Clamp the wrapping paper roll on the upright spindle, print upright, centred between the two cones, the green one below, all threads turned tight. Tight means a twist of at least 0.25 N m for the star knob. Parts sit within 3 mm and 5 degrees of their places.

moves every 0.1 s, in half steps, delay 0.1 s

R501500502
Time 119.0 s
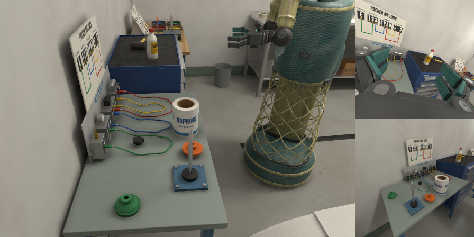C534 R561588564407510534533492594112e644487613

B502500499
B510500497
B520500494
B530500491
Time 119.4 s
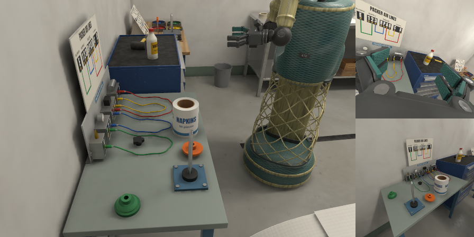C534 R561588564407510534534492594112e643487611

B540500489
B549499486
B555499483
B560499484
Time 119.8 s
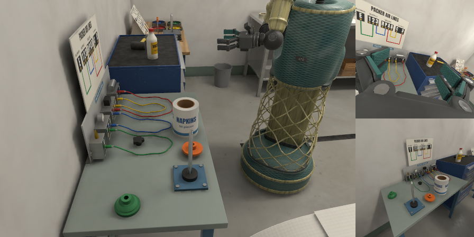C534 R548588554408510538537492593112e632488599

B564499483
B566499482
B567499481
B565499482
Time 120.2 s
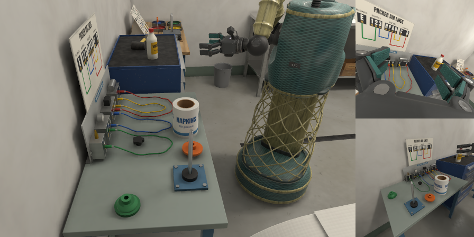C534 R526588537410510543542492590112e615487580

B562499483
B556499484
B550499486
B543499488
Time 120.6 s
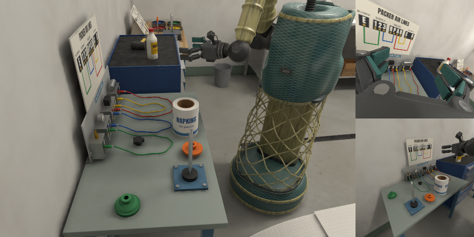C534 R506589524413510548547492588112e597487562

B534500491
B525500494
B514500496
hold
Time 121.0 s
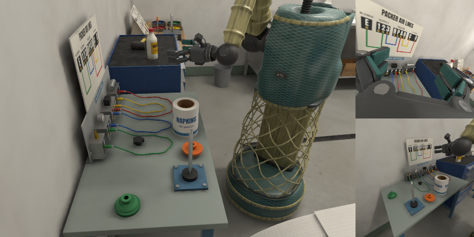C534 R495589517414510550549492586112e586488551

hold
hold
hold
hold
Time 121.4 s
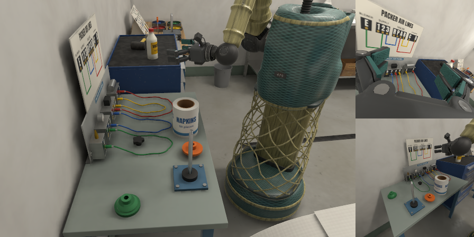C534 R495588518414510550549492587112e585487551

hold
hold
hold
hold
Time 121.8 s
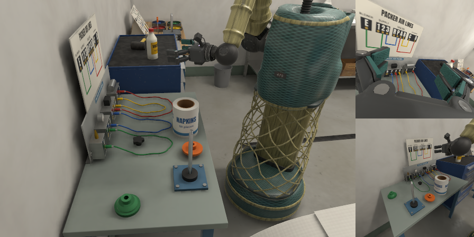C534 R495588518414510550549492587112e585487551

R495508485499494498460
R488516466501488496460
R480526447502482491460e474510489
R476536432501476489468e466512489
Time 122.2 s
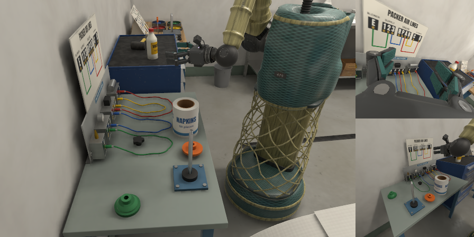C534 R493591513411512545544490589083e584488550

R471540421500470487500e461516488
R470544413500468485500e457518488
R470544411500466485500e455518488
R467546410502466485500e453520489
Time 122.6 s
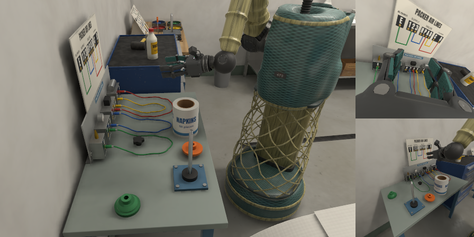C534 R487600495406521525523486596063e576492547

R467546410502466485500e449522490
R470546411500464485500e446524493
R470546411500464485500e444524494
R470544411500466485500e442528494
